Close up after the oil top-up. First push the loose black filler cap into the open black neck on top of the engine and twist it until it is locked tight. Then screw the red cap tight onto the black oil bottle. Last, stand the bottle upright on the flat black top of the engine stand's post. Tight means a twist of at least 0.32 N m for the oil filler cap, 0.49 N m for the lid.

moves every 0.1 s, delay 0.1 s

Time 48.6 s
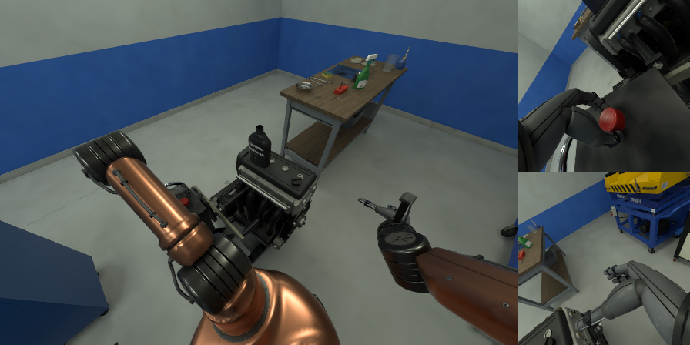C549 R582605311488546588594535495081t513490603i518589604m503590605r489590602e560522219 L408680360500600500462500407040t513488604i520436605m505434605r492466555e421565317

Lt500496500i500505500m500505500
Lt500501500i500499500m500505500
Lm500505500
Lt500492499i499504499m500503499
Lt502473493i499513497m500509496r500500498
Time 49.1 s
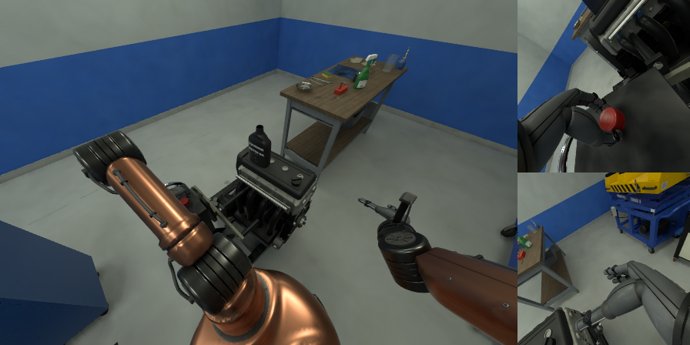C549 R582605311488546588594535495081t513490603i518589604m503590605r489590602e560522219 L408680360500600500462500407036t513488605i520437605m505441605r492466555e421565317

Lt503464488i498517495m499513494
Lt503467489i498516496r500500497
R496501506501498499500 L501492500t503468489i498518495m499515494
R487504517501496498500 L501477500t503467488m500516494r500500498
R478508530502493497500 L506462504500500497500i498519495r500500498
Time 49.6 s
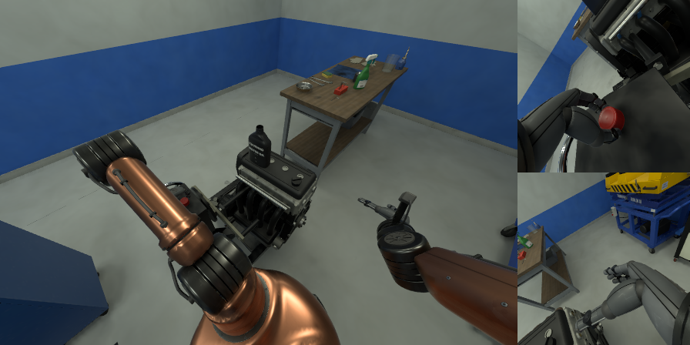C549 R580605313486545588594534497081t513490603i518589604m503590605r489590602e559522223 L408678360500600500462501407031t513484604i520439605m504441605r492466552e423562316

R470510541504490496500 L515452510500499493500t503466487r500500498
R465511547504488495500 L525449515498499489500t504465487m500516494r500500498
R464512548504487495500 L532451520496499487500t504464486i498520494m500517494r500500498
R463512549504487495500 L535453522493498486500t504460483i498522493m500519492r500499498
R464512549504487495500 L537454524489498487500t505457480i498524492m499521491
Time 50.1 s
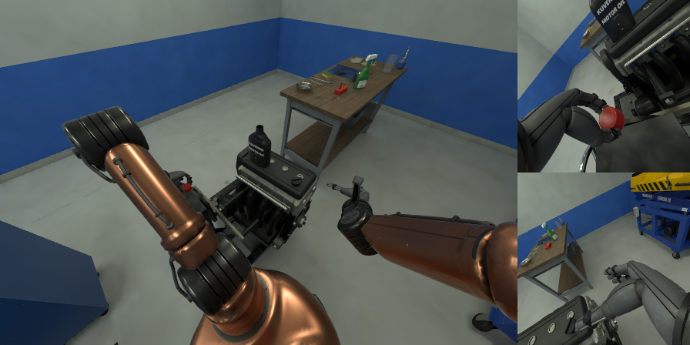C549 R563611336472542587595526518081t513490603i518589604m503590605r489590602e555529246 L420653368517599497464503407031t513484604i520439605m505441605r492466549e435547314

R463512549505487495500 L538455525485497490500r500499499
R463512550505487495500e487525538 L539456525482494493500r500499499
R464511550504487495500 L540457526480491497500m502519491
R464511549504487495500 L541459526479488500500
R464511549505488495500 L542461526478484504500t505460482i496523492m502516493r500499499
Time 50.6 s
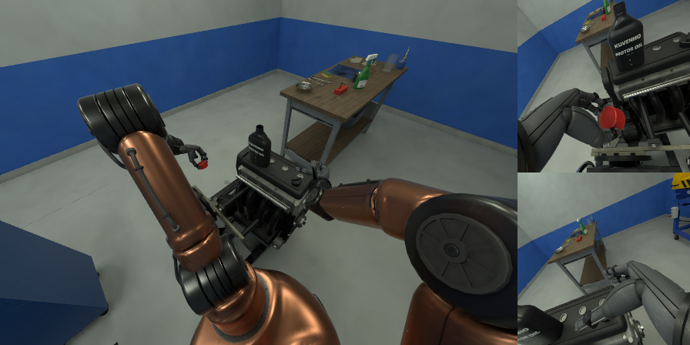C549 R542617363456539581590514542081t513490603i518589604m503590605r489590602e549543267 L442628381531590471473479406029t512483604i522439605m503443605r492464548e448539315

R465511549505488495500 L542463526478481508500m500518492
R465511549504488495500 L541467525480478511500t506458480i495524491m499519491
R467510546504488495500 L538472523483476514500m500519491
R472508539503490496500 L536475521487475516500i495525491
R481506528503493497500 L535478520491474517500
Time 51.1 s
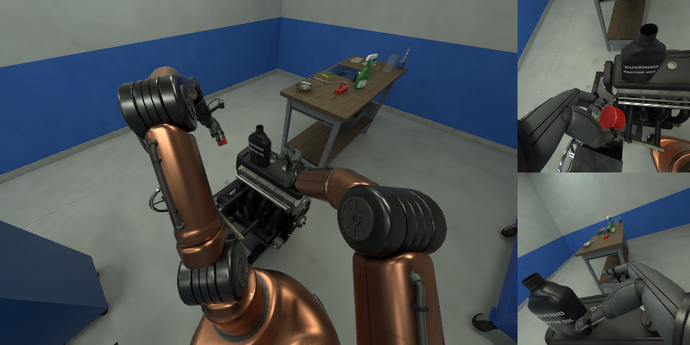C549 R523624388442538572578503562081t513490603i518589604m503590605r489590602e542563281 L463611393530582452515446417029t512483604i523440605m503442605r492464547e463539322

R489502516502496498500 L534480519494473517500
R496500506 L532482517497473518500
L531484516501474518500
L530485516504474518500
L529486515507474518500t508458480i493525490
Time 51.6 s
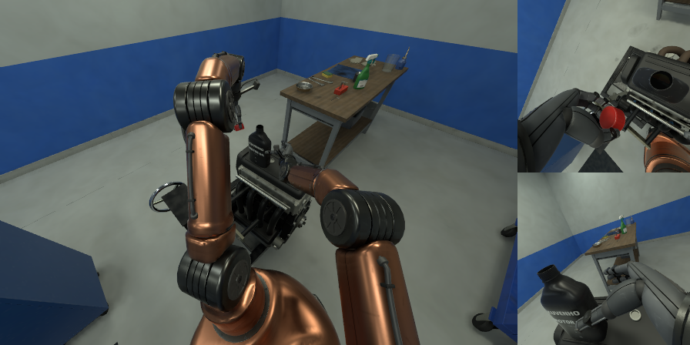C549 R518625395439538570575500566081t513490603i518589604m503590605r489590602e541568283 L480601404524589461567456441029t511483604i524440605m504442605r492464547e481545330

L529488514510475518500
L528489514513476516500
L527489513516478515500
L524491511515481513500t506460482i496525491m502517492
L518493508512486509500t505464485i497523492m502515493
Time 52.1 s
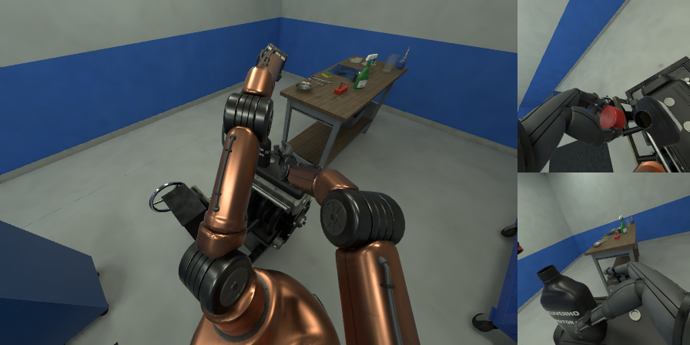C549 R518625395439538570575500566081t513490603i518589604m503590605r489590602e541567283 L495595412507599490595491472029t513483604i520439605m503443605r492464547e499555334

R500500500 L510496505508492505500t504469489i497520494m502512495
L504498502504497502500t502469489
Lt501468489
L499500499
hold
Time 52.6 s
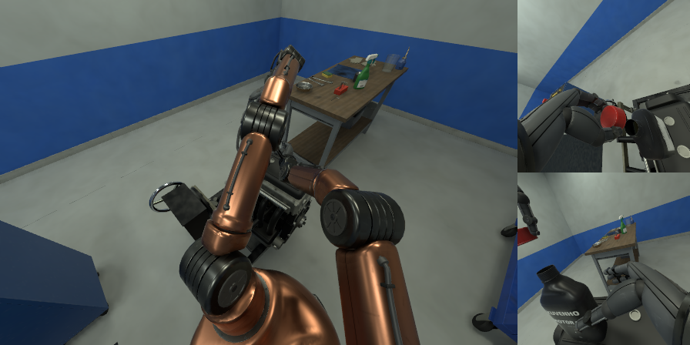C549 R518625395439538570575500566081t513490603i518589604m503590605r489590602e541568283 L499593414500600501598500482030t516484604i520439605m505443605r492464547e502558335

hold
R494509507503498503500 L500501497
R488518515505496505500 L499502495t500468489
R486520518506496505500e501541513
R486516517505497505500e495537509
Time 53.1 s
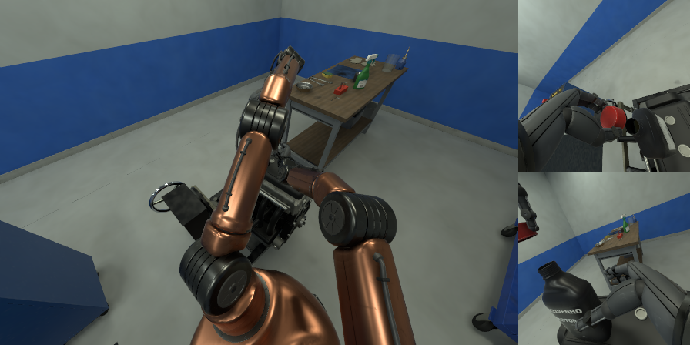C549 R515630399435532569573500569081t513490603i518589604m503590605r489590602e542579287 L498594413500600501598500481030t515484604i520439605m505442605r492464547e502555333

R485513515503498503500
R485510515502499502500 L500500499
R485507515
R486505514
R491502508 L500499500500499500500
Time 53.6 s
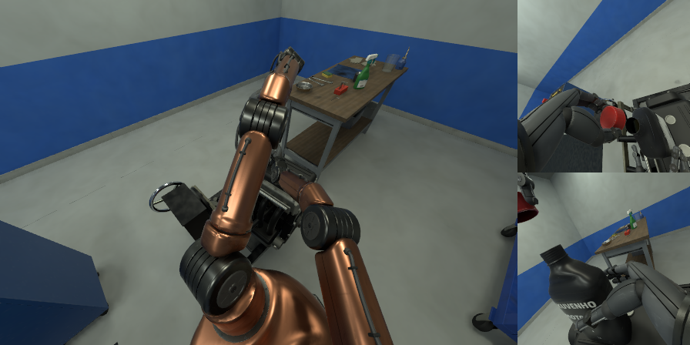C549 R507636407432526568571500571081t513490603i518589604m503590605r489590602e535596290 L499594413500600500598500481030t514484604i520439605m505442605r492464547e502555333

hold
L500500499t501468489i498519494
hold
hold
hold
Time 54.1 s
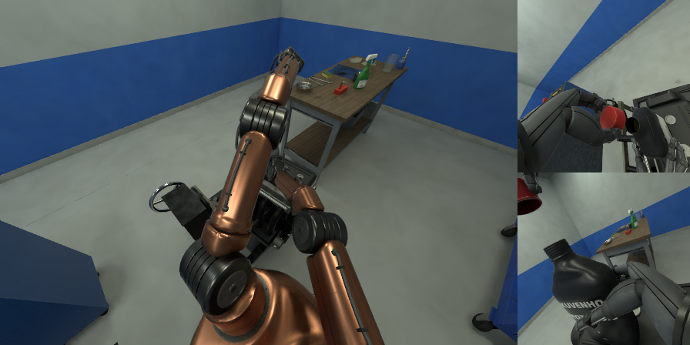C549 R505636409432526568571500571081t513490603i518589604m503590605r489590602e534598290 L499594413500600500598500482030t512484604i521439605m505442605r492464547e502555334

hold
Rt500505501i500495501m500495500r500495500
hold
Rt500504501i500494501m500495500r500495500
Rt500506500i500495500m500495500r500495500
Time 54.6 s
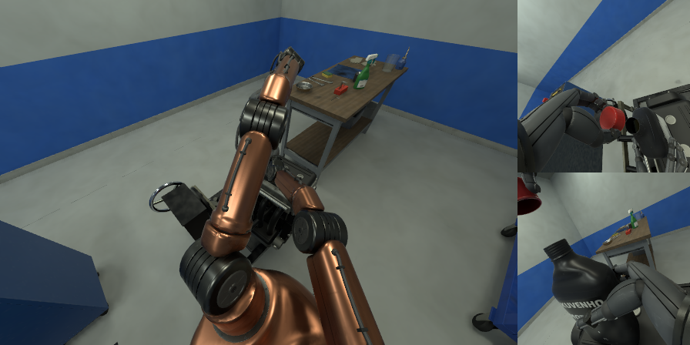C549 R505636409432526568571500571078t513494604i518584605m503585605r490585602e534598290 L499594413500600500598500482030t511483604i521440605m505442605r492464547e502555334

Rt500506500i500495500m500495500r500495500
Ri500496500m500495500r500495500
Rt500505500i500496500m500495500r500495500 Lt505469489i496520494
Rt500505500i500496500m500495500r500495500
Rt500506500i500496500m500495500r500495500
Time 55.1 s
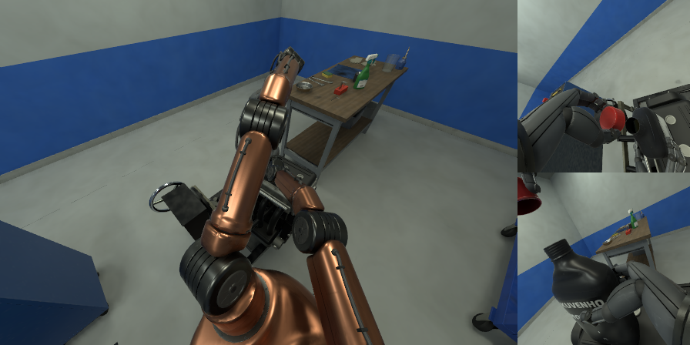C549 R505636409432526569571500571064t513501604i518577605m503578605r490578602e534598290 L499594413500600500598500482030t511483604i521440605m505442605r492464547e502555334

Rt500505500i500501500m500495500r500495500
Rt500505500i500501500m500499500r499500500
Rt500505500m500501500r500501500
Rt500505500
Rt500504500
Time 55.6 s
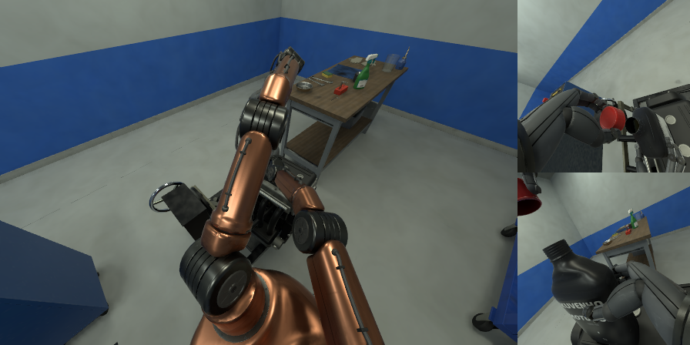C549 R505636409432526569571500571056t513508604i518577605m503577605r489577602e534598290 L499594413500600500598500482030t512484604i520439605m505442605r492464547e502555333

Rt500506500i500496500m500497500r500499500
Rt501524496i500486500m500491499r500496500
Rt503539487i499476498m500486498r500493500
Rt504543483i499473497m500485498r500492500
Rt505544482i499472496m500483498r500492500
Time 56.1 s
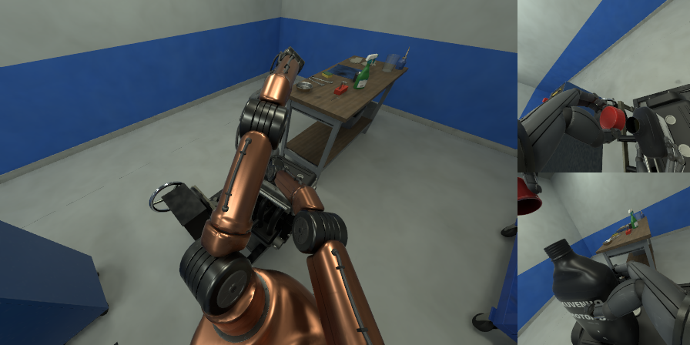C549 R505636409432526568571500571050t513513604i517574605m503575605r489576602e534598290 L499594413500600500598500482030t512484604i520439605m505442605r492464547e502555334

Ri500472495m500483497
Rr501492500 Lt505468489
hold
hold
L500510500
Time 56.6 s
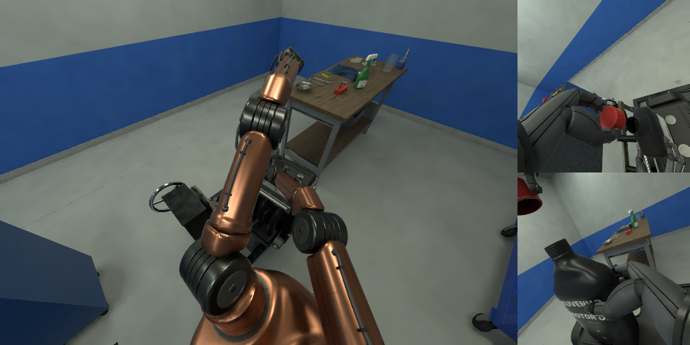C549 R505636409432526568571500571048t513513605i518573605m503574605r490574602e534598290 L499594413500600500598500482030t513484604i520439605m505442605r492464547e502555334

L500520501
L500522502
L500520502
L500517501
L500515500
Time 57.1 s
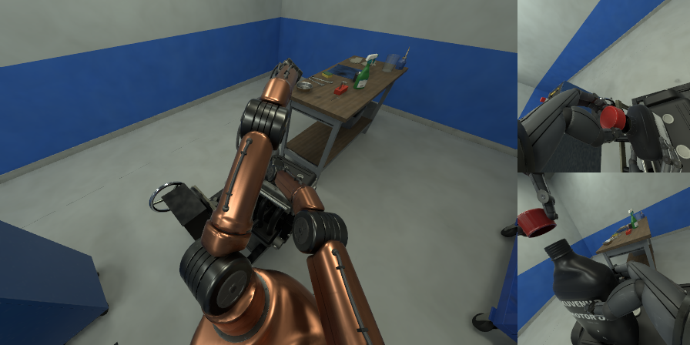C549 R505636409432526568571500571048t513513605i518573605m503574605r490574602e534598290 L498604414500600500598500482030t514484604i520439605m505442605r492464547e503556334

L500512499
L500511499
L500511500t503467488i497521493
L501514500t503463485i497523492m500515494
Lt504459481i498523492m499519491
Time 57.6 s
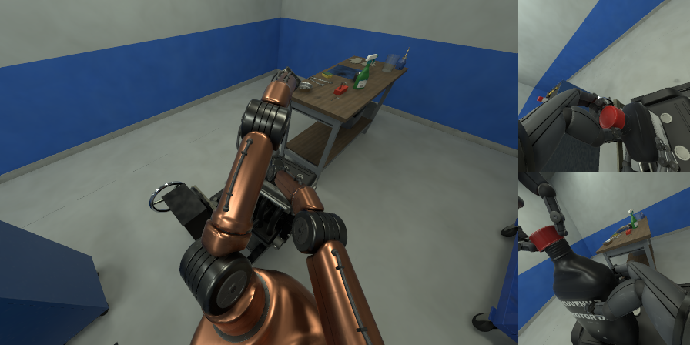C549 R505636409432526568571500571048t513513605i518573605m503574605r490574602e534598290 L498608414501600501598500482030t513483604i520439605m505442605r492464547e503556334

L501513500t505458480i498524492
hold
R501500500 Lt505459480
L501510500
Rt504544481m501484498r500493500 L500501500
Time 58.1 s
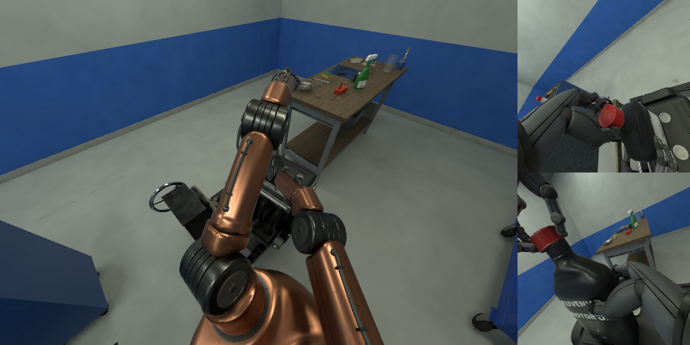C549 R505636409432526569571499571048t513513605i518573605m503574605r490574602e533599290 L498608415501600502598499482029t513482604i522438606m503442604r492464547e503556334

L500490500
L500480500
L500472499t504462482i495523492m501518492
L500471499t503468488i496519494m502514494
L500474499t503470489i496518495m502513495
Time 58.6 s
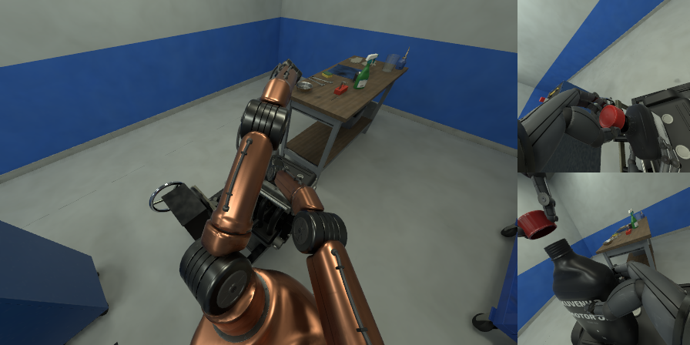C549 R505636409432526568571500571048t513513605i518573605m504574605r490574602e534598290 L499599414501600500598500482029t513482604i521438606m503442604r492464547e503556334

L500485500
Li497518495
L500499499
hold
hold
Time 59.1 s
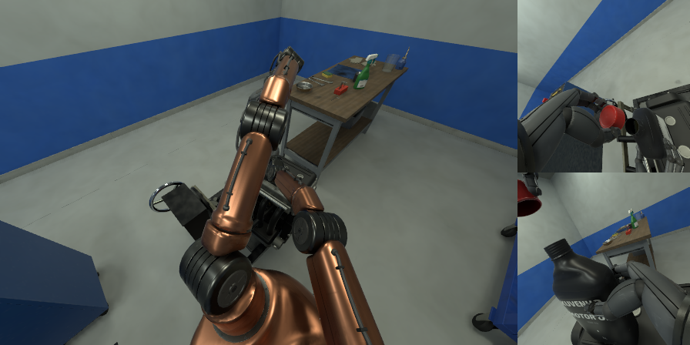C549 R505636409432526568571500571048t513513605i518573605m504574605r490574602e534598290 L498594414500600500598500482030t513482604i521438606m504441605r492464547e502557334

L502511499500500502500
L503522499500500504500
L503525499501500505500
L502522499501500504500
L501518499
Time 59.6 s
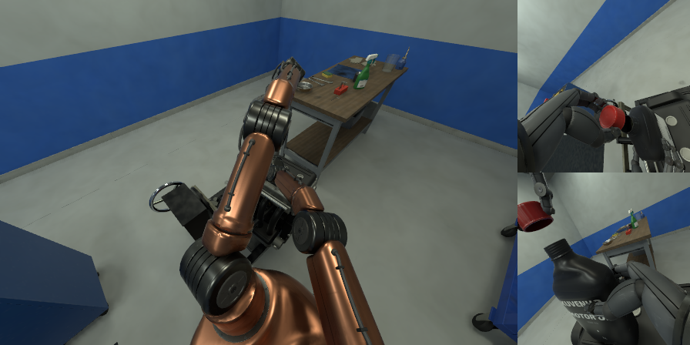C549 R505636409432526568571500571048t513513605i518573605m504574605r490574602e534598290 L499602414495600501598505482030t513482604i521438606m505441605r492464547e505557333

L500515499500500501500
L500513500
L501511500
L501510500t504466487i497520495m500517493
Lt505463483i497522493m500519491
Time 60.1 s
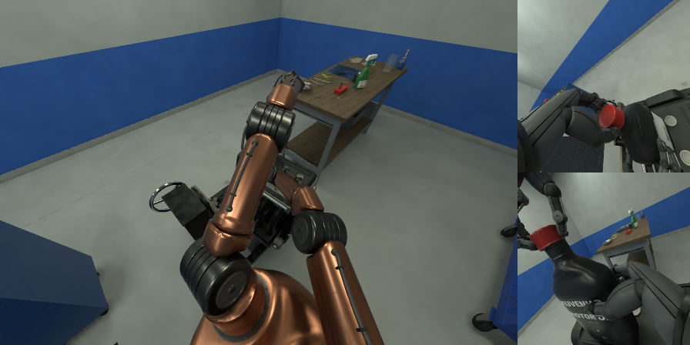C549 R505636409432526569571500571048t513513605i518573605m504574606r490574602e534599290 L499608414494600502598507482030t513482603i521438606m505441605r492464547e506557334

Lt506460481i496525492m500521490
hold
Lm499522490
L501506500
L501503500
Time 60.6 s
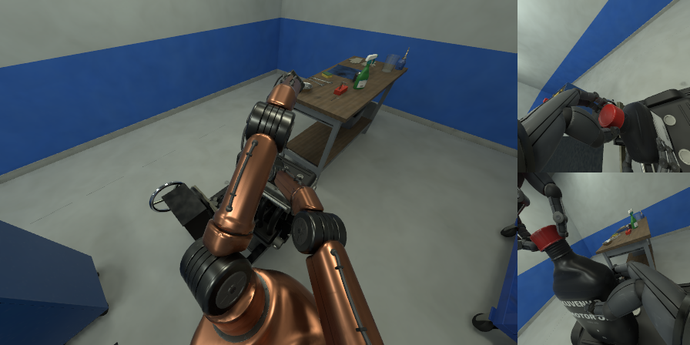C549 R505636409432526569571500570048t513513605i518573605m504574606r490574602e533599290 L499608414494600502598506482028t512481603i522437606m503442605r492464547e506557334

L502503499m503519491
hold
L503504499500500502500
L503505499500500503500
L503507499500500503500
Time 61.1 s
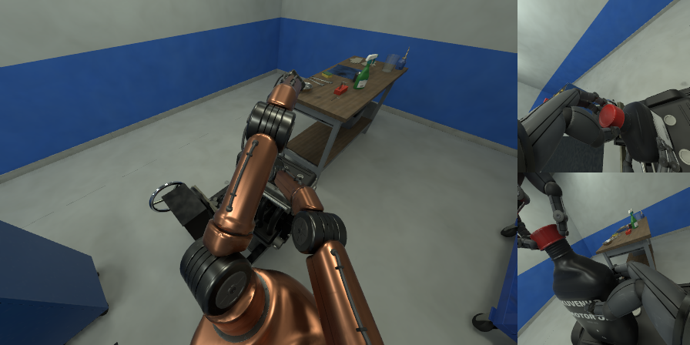C549 R505636409432526569571500570048t513513605i518573605m504574606r490574602e534598290 L500608414493600502598508482028t513481603i522437606m503442605r492464547e507557333

L502508500500500502500
L502510500500500502500
L501511500500500503500
hold
hold
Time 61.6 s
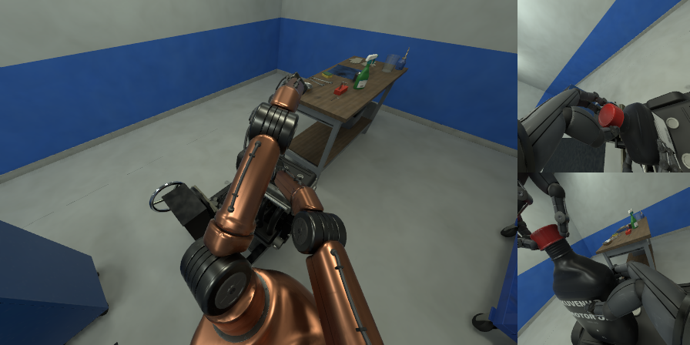C549 R505636409432526569571500570048t513513605i518573605m504574606r490574602e533599290 L500608414489599504598512483028t513480603i523437606m503441605r492464547e508558333

L502506500
L502503500
L501500500
L501497500
hold
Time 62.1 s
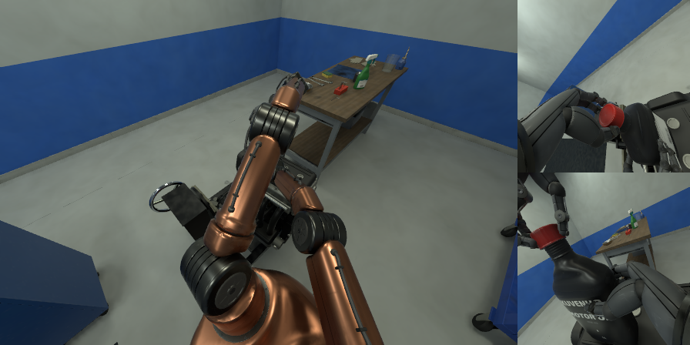C549 R505636409432526569571500570048t514513605i518573605m504574606r490574602e533598290 L500607413489599503598512483028t514480603i523437606m503442605r492464547e508558333

Lt504463483i495524492m501518492
Lt502470488i496520494m501515494
Lt502472490i496519495m501514495
Lt502471490
hold
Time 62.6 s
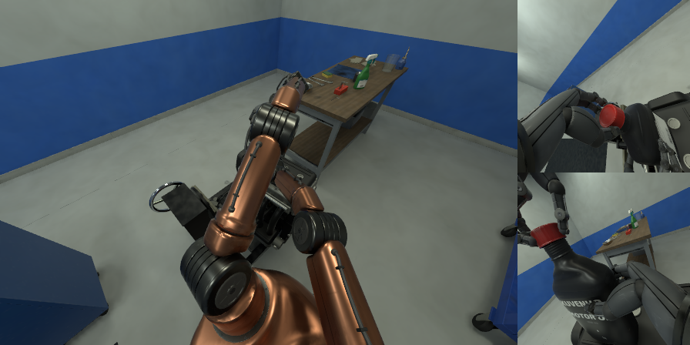C549 R505636409432526568571500571048t513513605i518573605m504574606r490574602e534598290 L500607413488599503598512483029t513481604i522437606m504442605r492464547e508558333

L500500499
L500503499
L500505500
L500507500
L500507500
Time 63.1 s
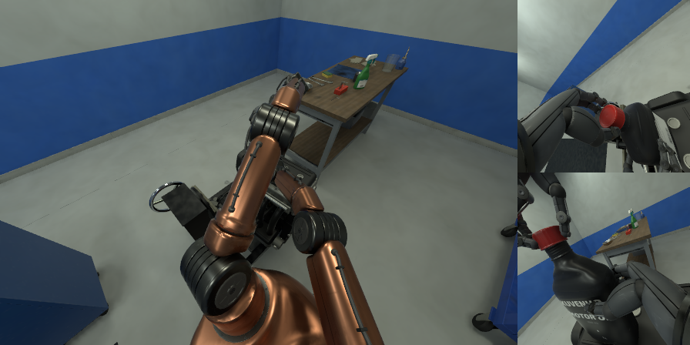C549 R505636409432526568571500571048t513513605i518573605m504574606r490574602e534598290 L500609413488599503598512483029t513481604i522437606m504442605r492464547e508558333

L500507500
Rt502544481i499473496 L500505499
hold
Lt504468488i496520495m501515494
Lt504469488i496519495
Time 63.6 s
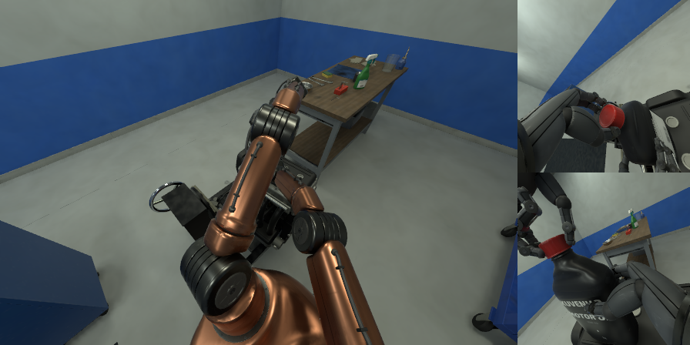C549 R505636409432526568571500571048t513513605i518573605m504574606r489574602e534598290 L500611413488599503598512483029t513481604i522437606m504441605r492464547e508559333

Lt504468488
L501501500t504463483i496523493m500518492
L501502500t505459480i496525492m500520491
L500503500500505500500
L499503499500514500500t506460480
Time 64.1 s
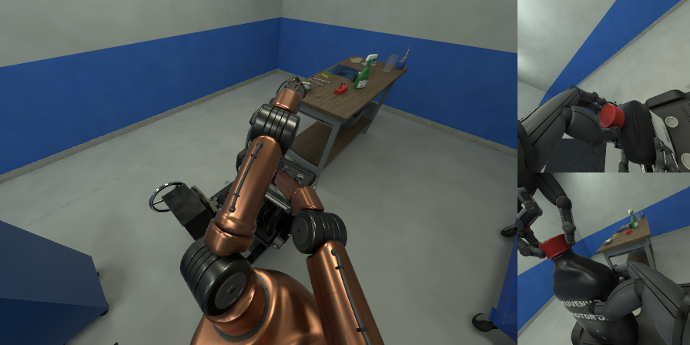C549 R505636409432526568571500571048t513513605i518573605m504574606r489574602e534598290 L500611414488599503598512482028t512480604i522437606m502442605r492464547e508558333

L499502498500524500500
L500502498500533501500
L500503499500538500500
L499503499500539500500
L499503499500539500500
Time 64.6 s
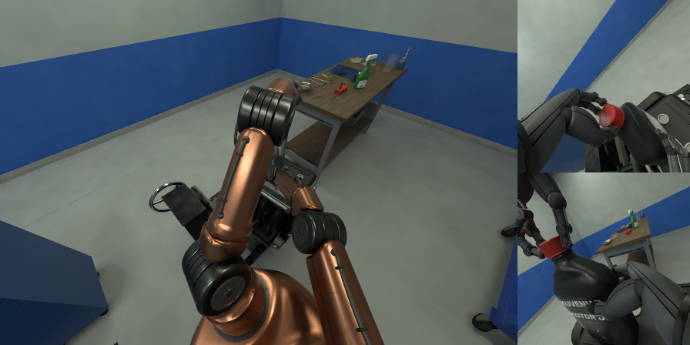C549 R505636409432526569571500571048t513513605i518573606m504574606r489574602e533598290 L499611414491599508575512435028t513480604i522437606m502442605r492464547e499540322

L500503499500539500500
L500503499500539500500
L500503500500539500500
L500503500500536500500
L500503500500531500500
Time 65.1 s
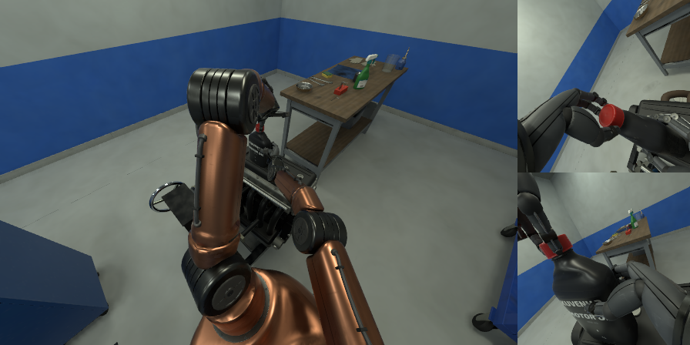C549 R505636409432526569571500571048t513513605i518573606m504574606r489574602e534598290 L498611414498599512516512402028t514480604i522437606m502442605r492464547e481533317

L501503500500527500500
L501503501501525500500
L500502501501524500500t503461480
L500502501500524500500e468512509
L500502501500526500500
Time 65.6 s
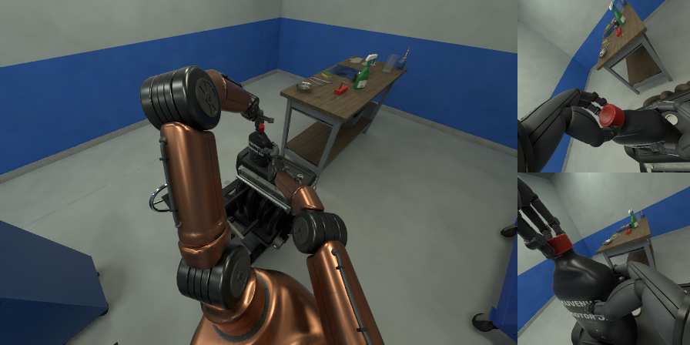C549 R505636409432526568571500571048t513513605i518573606m504574606r489574602e534598290 L498612414504599511470512405028t513480604i522437606m502442605r492464547e464537320

L501502501500529500500e469521513
L501502501500531500500
L502501502500535499500
L501501502500538499500
L501501503501539499500
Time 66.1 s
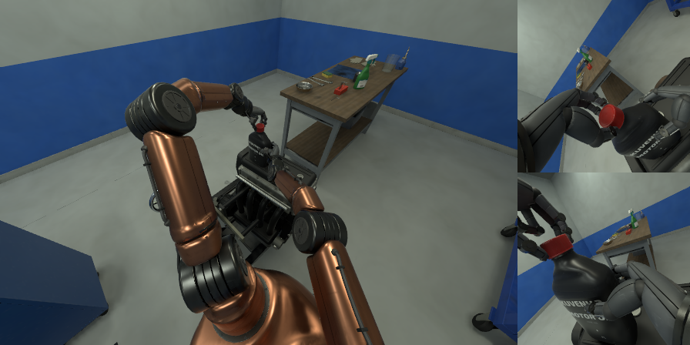C549 R505636409432526568571500571048t513513605i518573606m504574606r489574602e534598290 L498612415509599507424511436028t512480604i522437606m502442605r492464547e450551329

L501500502501539499500
L502500501500534499500
L502500501500527499500t505462481
L502499500500516499500t505462482m502519491
Lt506461480m502520490
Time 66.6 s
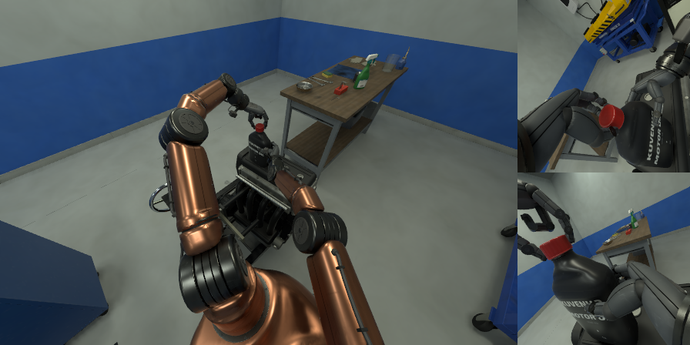C549 R505636409432526568571500571048t513513605i518573606m504574606r489574602e534598290 L498612416512599501401512489028t512480604i522437606m502442605r492464547e455569342

L501499499
hold
Rt504544481m500484497 Lt505465484i496522494m503517492
Lt502484496i498509499m502507498
L501499499500501499500t500501500i500499500m499500500
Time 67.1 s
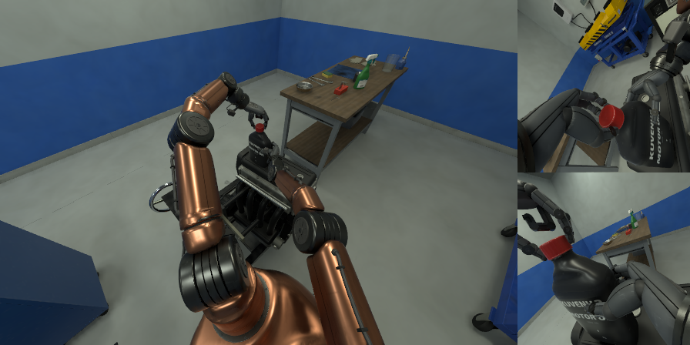C549 R505636409432526568571500571048t513513605i518573606m504574606r489574602e534598290 L498612416512599500401512491029t512480604i522437606m503441605r492464547e455569342

Lt500503500i500497500m498498500
Lt500504500i500495500m499496500
Lt501514500i499487499m501486499r500501503
Lt501515500i499491499m502486499r500502505
Lt501511500i498496499m503491499r500502506
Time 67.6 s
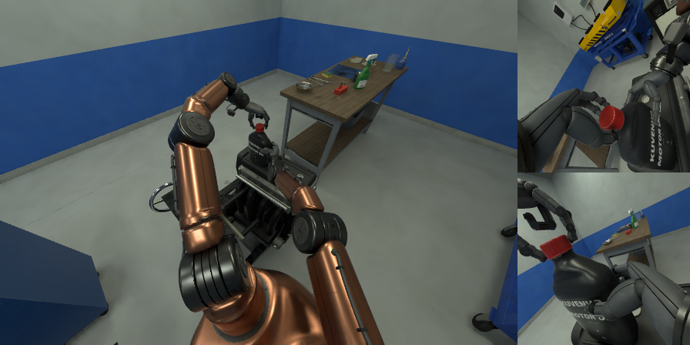C549 R505636409432526568571500571048t513513605i518573606m504574606r489574602e534598290 L499612415512599500401512492047t512490604i522428606m502432605r492464548e455570342

Lt500502500m503498500r500502505
Lr500501504
hold
Lt500498500i500501500
L500499500500499501500
